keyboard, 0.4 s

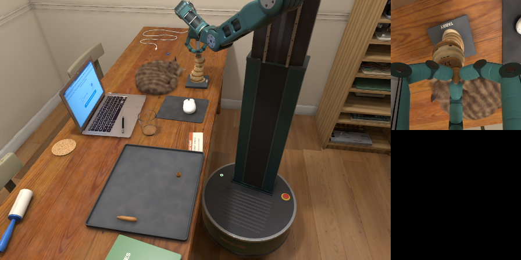R -4 645 1311, 0 100 0, -83 0 -56, 12, tips 0 -14 136, 12 7 136, -13 7 136. Base. Camera 827, -1 67 75, 100 2 0

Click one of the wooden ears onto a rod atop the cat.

> d1 f6 x12
